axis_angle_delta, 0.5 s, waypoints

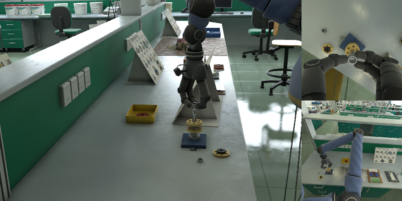R 586 -22 141, 0 0 -100, 34 -94 -1, 15, tips 0 -21 158, 15 17 160, -15 18 160. Camera 898 1280 590, -11 -95 -30, -99 12 -3

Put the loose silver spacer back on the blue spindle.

position: 0.1 -0.1 -2.6; rotation: -0.94 -0.35 -0.01 3.7; gripper: 0.0; thumb: 0.0 0.3 -0.1; index: 0.0 -0.5 -0.3; middle: 0.0 -0.3 -0.1
